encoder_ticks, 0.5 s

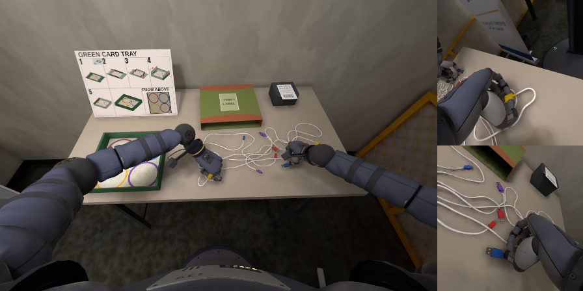R joints 33 56 -64 96 26 -44 55, 528 -303 797, 1 0 -100, 100 3 1, 0, tips 18 39 106, 20 50 107, 7 44 65, -10 42 57, -22 41 52. L joints 51 24 -78 76 94 -66 -80, 444 33 797, 0 0 -100, 50 87 0, 4, tips 17 -33 107, 18 -59 108, 7 -45 63, -10 -43 57, -22 -42 52. Torso joints 763. Base. Head 0 54. Camera 122 0 1465, 58 0 -81, 0 -100 0
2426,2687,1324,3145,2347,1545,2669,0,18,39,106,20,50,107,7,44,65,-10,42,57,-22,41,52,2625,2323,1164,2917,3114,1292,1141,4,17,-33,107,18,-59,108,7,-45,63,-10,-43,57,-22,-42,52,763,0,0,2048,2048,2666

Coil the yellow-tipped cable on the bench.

2426,2685,1322,3142,2346,1546,2668,0,19,43,104,20,46,106,7,44,65,-10,42,57,-22,41,52,2576,2418,1178,3049,2991,1466,1463,0,18,-38,104,19,-53,106,7,-45,63,-10,-42,56,-21,-41,52,763,0,0,2048,2048,2666
